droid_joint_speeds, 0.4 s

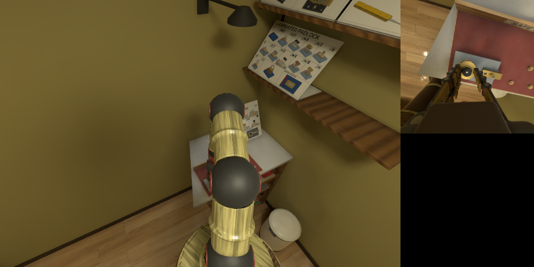R joints 51 29 44 91 0 16 -44, 346 -385 81, 0 0 -100, -12 -99 0, 35. Torso joints 410. Base. Camera 29 123 1084, 45 -54 -71, -77 -64 0

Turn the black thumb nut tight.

[0.00, 0.01, 0.00, -0.02, 0.02, 0.03, -2.02, 0.73, 0.000, 0.000, 0.000, 0.000]
